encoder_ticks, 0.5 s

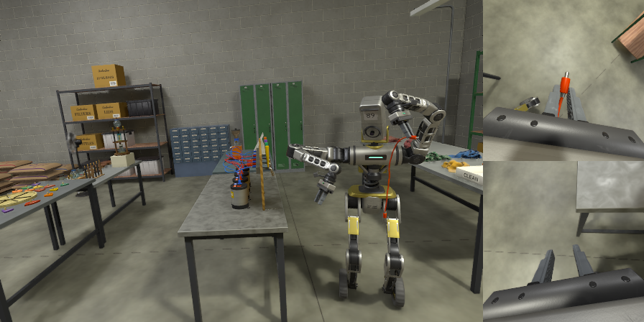R joints 117 63 -126 135 -112 93 -49, 364 -322 903, 25 -43 -86, -87 -50 0, 36. L joints 152 12 -108 73 -62 114 -80, 406 113 1278, 32 38 -87, 77 -64 0, 15. Torso joints 352. Base. Camera 1937 -208 1500, -92 -33 -21, -32 94 -7
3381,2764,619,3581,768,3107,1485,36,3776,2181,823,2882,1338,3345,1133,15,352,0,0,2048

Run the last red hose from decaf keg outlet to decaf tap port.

3381,2764,619,3580,768,3107,1485,36,3776,2181,823,2881,1338,3345,1132,0,352,19,0,2035
